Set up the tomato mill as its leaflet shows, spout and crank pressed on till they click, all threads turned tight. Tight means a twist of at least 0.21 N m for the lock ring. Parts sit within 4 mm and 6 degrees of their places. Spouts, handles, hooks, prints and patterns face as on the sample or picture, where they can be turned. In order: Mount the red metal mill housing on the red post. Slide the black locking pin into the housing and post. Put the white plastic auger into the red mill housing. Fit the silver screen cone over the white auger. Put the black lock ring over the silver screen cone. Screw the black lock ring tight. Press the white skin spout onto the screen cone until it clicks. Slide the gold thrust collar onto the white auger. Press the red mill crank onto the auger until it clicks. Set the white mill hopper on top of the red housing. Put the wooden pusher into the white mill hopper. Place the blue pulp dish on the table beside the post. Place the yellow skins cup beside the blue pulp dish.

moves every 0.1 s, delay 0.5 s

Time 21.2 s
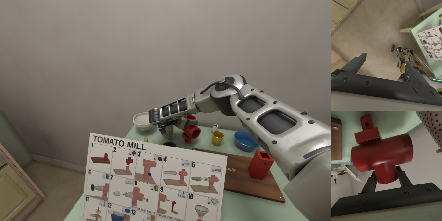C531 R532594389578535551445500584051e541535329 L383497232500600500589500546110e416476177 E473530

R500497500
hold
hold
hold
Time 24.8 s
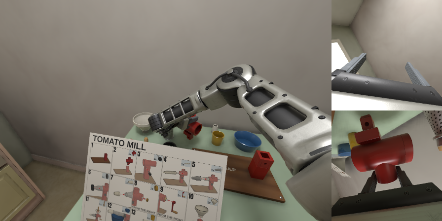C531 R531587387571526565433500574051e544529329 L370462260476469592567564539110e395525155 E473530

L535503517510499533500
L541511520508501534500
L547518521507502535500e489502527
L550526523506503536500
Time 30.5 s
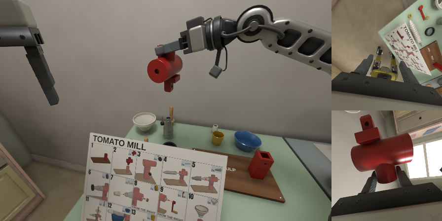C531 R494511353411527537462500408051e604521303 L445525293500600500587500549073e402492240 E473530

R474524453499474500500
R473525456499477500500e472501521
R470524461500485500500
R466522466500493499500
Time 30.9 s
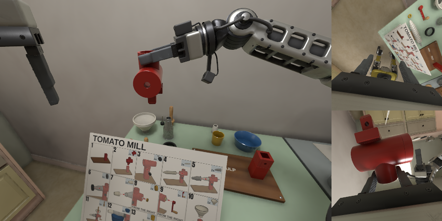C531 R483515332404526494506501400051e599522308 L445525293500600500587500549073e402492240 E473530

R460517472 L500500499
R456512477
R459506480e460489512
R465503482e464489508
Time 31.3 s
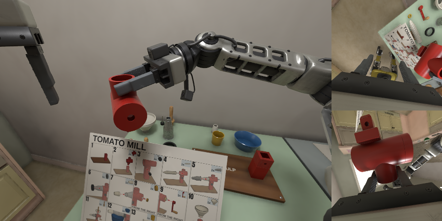C531 R472525312413526458543500410051e589523317 L445525293500600500587500549073e402492240 E473530

R474501485e472491505
R482500488e480494503
R490499494e489496501
R496499498e495498500
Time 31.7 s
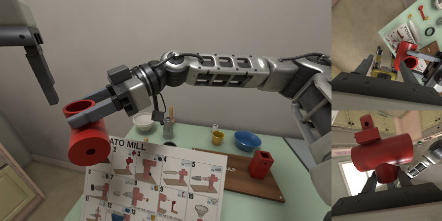C531 R455533299416526453549501413051e573522324 L445525293500600500587500549073e402492240 E473530

R499499500e498499500
Re499500500
hold
hold
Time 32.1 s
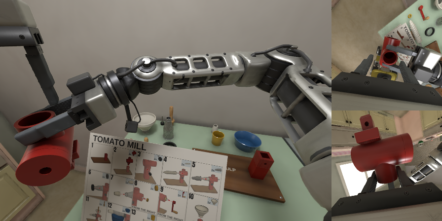C531 R443534292416526453549500413051e561518327 L445525293500600500587500549073e402492240 E473530

L500500500
R501498500500499501500
hold
R500499500
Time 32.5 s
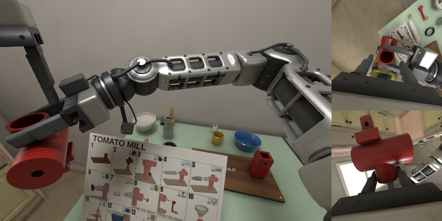C531 R442534291416527453549500413051e559517327 L445525293500600500587500549073e402492240 E473530

L500501500
L500507499
L501515499501501499500
L501519500
L500520500500500499500
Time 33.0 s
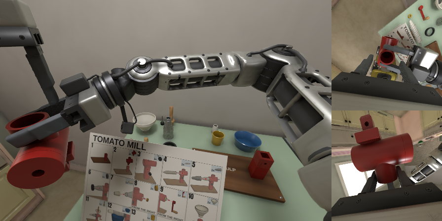C531 R442534291416526452549500413051e559518327 L445525293500600500587500549073e402492240 E473530

L500518500
L501515500
L501508499
hold
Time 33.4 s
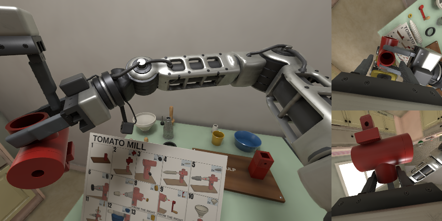C531 R442534291416526453549500413051e559518327 L445528293501600500587499549073e400494239 E473530

L500500500
L500500500500500500460
L500500500500500500460
L500500500500500500460
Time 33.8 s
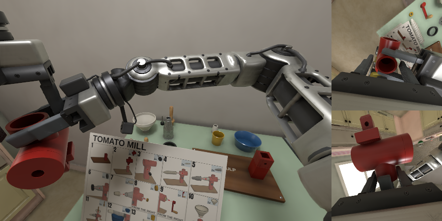C531 R442534291416526453549500413051e559518327 L445536293502600500587499549073e398497240 E473530

L500500500500500500490
L500500500500500500490
L500499499500500500490
hold
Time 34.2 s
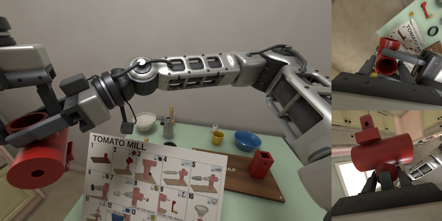C531 R442534291416526453549500413051e559518327 L445537293502600500587498549050e398498240 E473530

hold
L500500500
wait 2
R501500500499500500516
hold
R501500500500500500500
hold
R506499502
R516496508e517498496
R523493512e524500495
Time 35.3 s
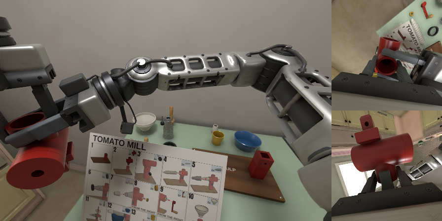C531 R441534291416526452549500413056e559518327 L445537293502600500587499549050e398498240 E473530

R525492513
R519494510
R509498504
R502500500
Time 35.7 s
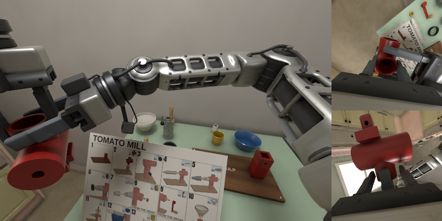C531 R443534292416526453549500413067e561519327 L445538293502600500587498549050e398498240 E473530

hold
hold
R508500506501500499500 L500494499500498500500
R517501513502500497500 L498489498500494500500
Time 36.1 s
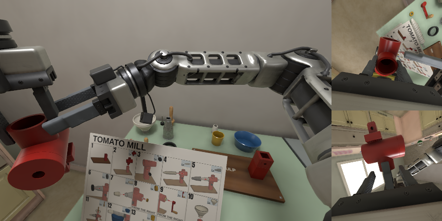C531 R452531297416526453549500413067e570520325 L445538293502600500587498549050e397498240 E473530

R525505521503500493500 L494486497500488500500
R530510528505500490500 L490485496500483500500
R533514532506500489500 L487482495500479500500e499490486
R534515534506500488500 L486481495500476500500e500489485
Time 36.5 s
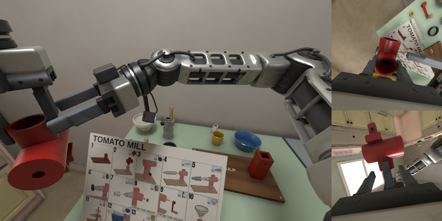C531 R454531298416527453549500413067e572520324 L445537293502600500587498550050e398498240 E473530

R535515535507500488500e513495491 L489483495500475500500e501491487
R536515535507500488500 L491487496500477500500e501493490
R536514534507500487500 L493490498500481500500e501494493
R536514535507500487500 L494492499500484500500e501495495
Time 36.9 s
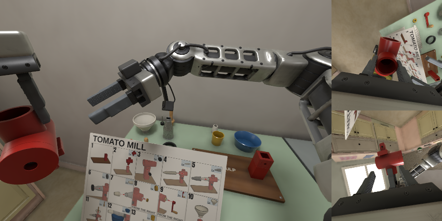C531 R464534308420538455549500413067e578520321 L442532291502600500575499566050e397496237 E473530

R535515535507500488500 L495493499500488500500e501496496
R534514533507500488500 L496493499500493500500
R531512530506500489500 L498495499500497500500
R526510526505500491500 L499497499
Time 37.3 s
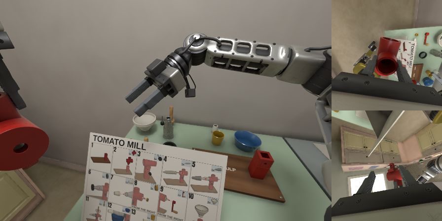C531 R480540324428556459549500413067e585518318 L437526290502600501547499588050e397492232 E473530

R520509520504500493500
R515506514503500495500 L500498500500500500500
R509503507
R503501502
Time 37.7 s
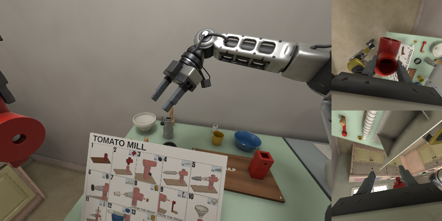C531 R495547339440572466549500413067e587517316 L435524289501600501533499595050e398490230 E473530

hold
hold
B500500498
B500500493
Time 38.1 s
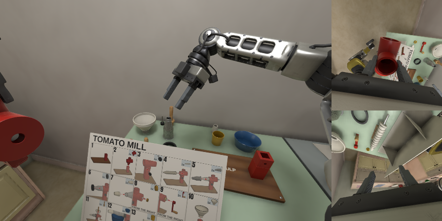C531 R503550347447579470549500413067e587518317 L435524289501600501532499595050e398490230 E473530

B500500486
B500500478
B500500470
R501500500 L501498500 B500500463
B500500457
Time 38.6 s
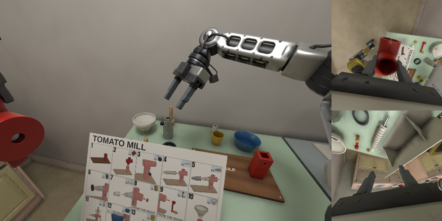C531 R504550347447579470549500413067e586518317 L435524289501600501532499595050e398490230 E473530

R501500500 B500500451
L501498500 B500500444
B500500439
R501500500 B500500434
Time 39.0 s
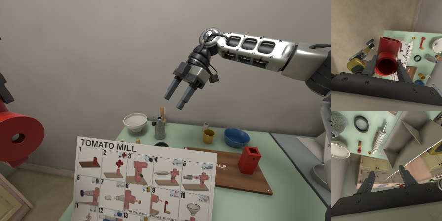C531 R504550347447579470549500413067e585518318 L435524289501600501532499595050e398490228 E473530

B500500430
B500500426
R501499499 B500500423
B500500421
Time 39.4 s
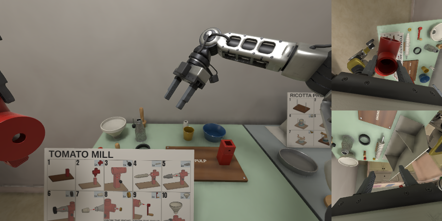C531 R504550347447579470549500413067e584518319 L435524289501600501532499595050e398490228 E473530

B500500420
B500500419
L501498500 B500500418
B500500418
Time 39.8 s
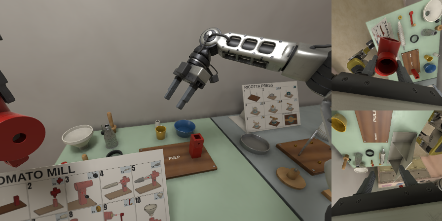C531 R504550347447579470549500413067e584518319 L435524289501600501532499595050e398490227 E473530

R501500500 B500500420
B500500422
B500500425
B500500428
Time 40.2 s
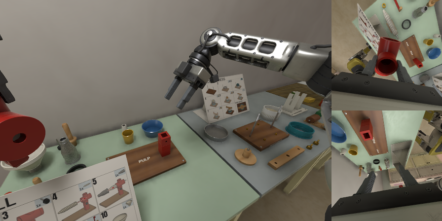C531 R504550347447579470549500413067e584518319 L435524289501600501532499595050e398490227 E473530

B500500432
B500500436
R499500499 B500500441
L500498499 B500500447
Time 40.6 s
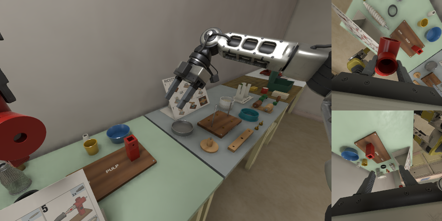C531 R504550347447579470549500413067e584518319 L435524290501600501532499595050e398490227 E473530

B500500454
B500500460
L499497499 B500500467
R500500500 B500500474
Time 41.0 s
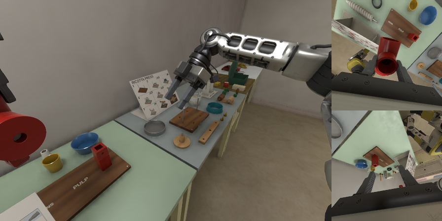C531 R504550347447579470549500413067e585518318 L435524290501600501532499595050e398490228 E473530

R499500500 L500498499 B500500481
B500500488
R499500500 L499498499
L499498499
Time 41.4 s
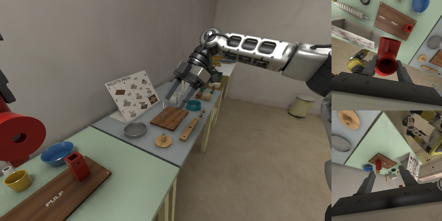C531 R504550347447579470549500413067e586518317 L435524289501600501532499595050e398490229 E473530

hold
hold
hold
E502500
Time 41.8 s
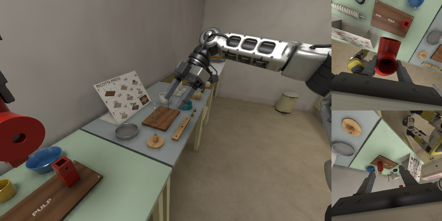C531 R504550347447579470549500413067e586518317 L435524289501600501532499595050e398490230 E473530

E517501
E545503
E578505
E608506
E631507
E644508
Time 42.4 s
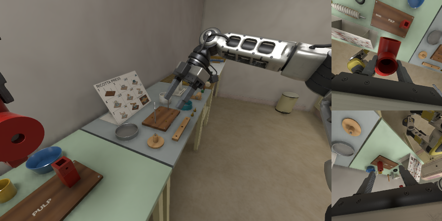C531 R504550347447579470549500413067e587518317 L435524289501600501532499595050e398490230 E473530

E644508
E633508
E611506
E579505
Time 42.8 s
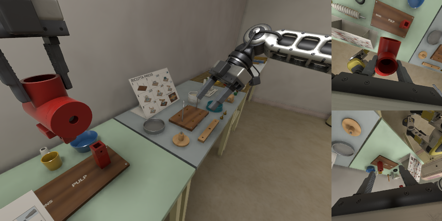C532 R537550342441579486523500403067e608517289 L454523305501600500557499582050e402490258 E489531

E545502
hold
hold
hold
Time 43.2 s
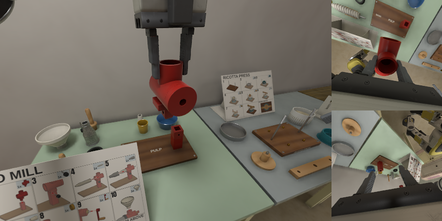C534 R596549300444579523462500408067e624517216 L508523318501600500594499534050e439489310 E525533

hold
hold
hold
L502499503500497500500
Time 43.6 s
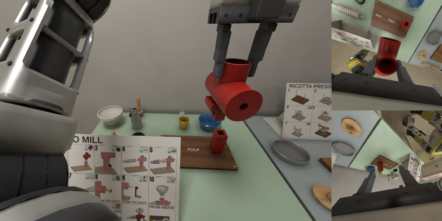C535 R612549271452579538439500421067e616516183 L532522312501600499600499507050e463489324 E541534

L505501506500492500500
L511509512500485500500
L516516517500479500500
L520522522500475500500
L522526525500472500500
L522527526500471500500e517506501
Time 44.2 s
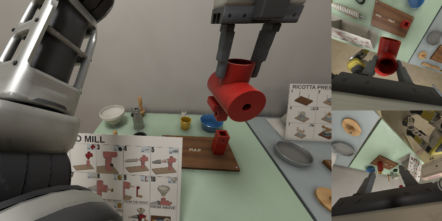C535 R612549271452579538438500422067e616516182 L533522313501600499600499508050e464489324 E541534

L521526526500470500500e519506500
L521525525500470500500e520509501
L521525525500471500500e522510501
L520525526500471500500e522512500
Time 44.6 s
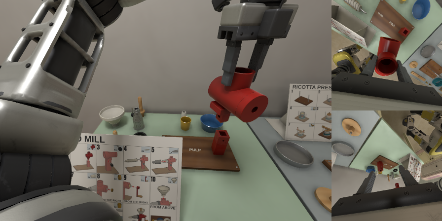C535 R612549271452579538438500422067e616516182 L539530320501600499593499537050e468491325 E541534

L518525526500471500500e522514500
L516524524500473500500e521514500
L513521521500476500500e519512499
L510516516500481500500
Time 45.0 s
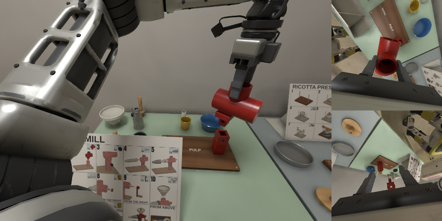C535 R612549271452579538438500422067e616516182 L549542332501600500567499575050e476495326 E541534

L506512511500485500500
L503509505501491500500
L501508502501496500500
L501504501500499500500
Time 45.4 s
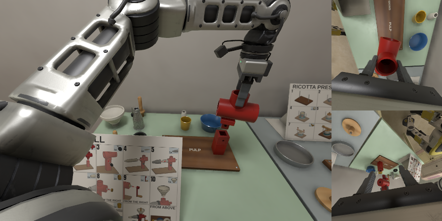C535 R612549271452579538438500422067e616516182 L557554343501600500529500596050e486501326 E541534

L500501500
L500499499
hold
hold
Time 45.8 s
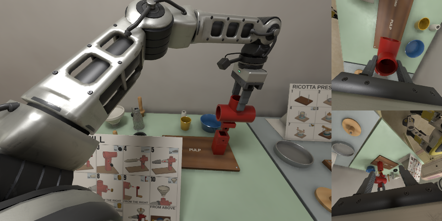C535 R612549271452579538438500422067e616516182 L560561349501600500506500600050e491505326 E541534

hold
L500502500
L500506499
L499508499
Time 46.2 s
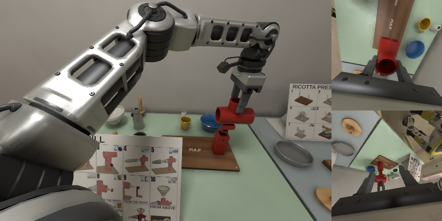C535 R612549271452579538438500422067e616516182 L560563349501600500505500600050e491506326 E541534

L499507500
L499508500
L500509500
L500510500
L500510499
L500508499
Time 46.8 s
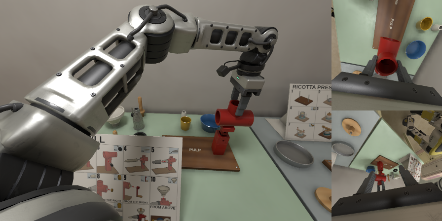C535 R612549271452579538438500422067e616516182 L560566349501600500505500600050e491507327 E541534

L499506500
L499504500
L500503500
hold
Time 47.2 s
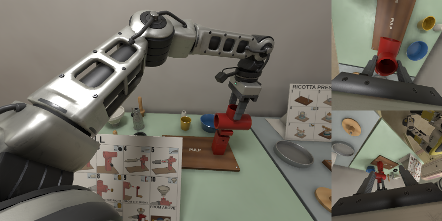C535 R612549271452579538438500422067e616516182 L560571349501600500505500600050e491509328 E541534

hold
hold
L500502500500500500516
hold
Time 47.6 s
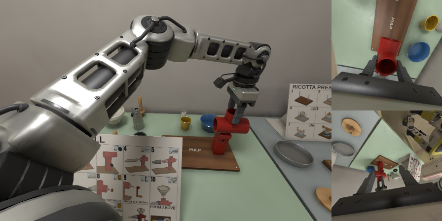C535 R612549271452579538438500422067e616516182 L560575349501600500505500600050e491511329 E541534

hold
hold
L500495500
L500485499
L500477499
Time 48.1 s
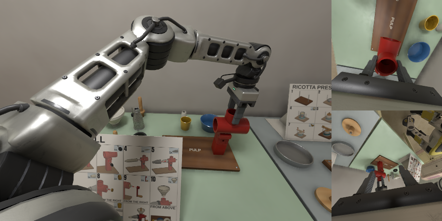C535 R612549271452579538438500422067e616516182 L560575349501600500505500600056e491511329 E541534

L499474500
L498475501
L494481503
L486489508500498499500
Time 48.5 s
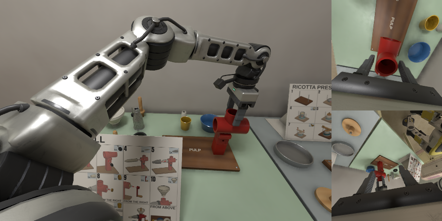C535 R612549271452579538438500422067e616516182 L560575349500600500505500600066e491511329 E541534

L475497513501495497500
L466503519502493496500e460492511
L460507523502492495500
L457508525501491495466
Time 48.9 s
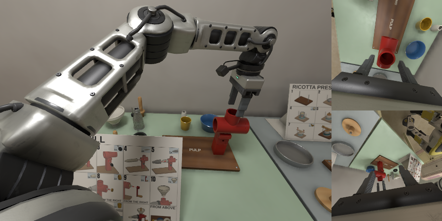C535 R612549271452579538438500422067e616516182 L560564349501600500505500600066e491507327 E541534

L456508527501492495500
L458507528502492495500
L459506530502492496500e459514505
L459505532502492496500
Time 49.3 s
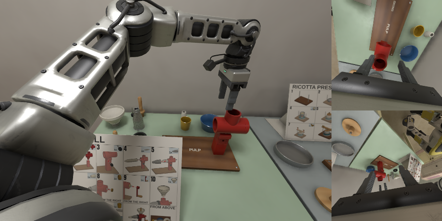C535 R612549271452579538438500422067e616516182 L550562355504600502498498600066e479504330 E541534

L460505534502491496500
L461504534502491495500
L461504534502492495500
L461506534502492496500
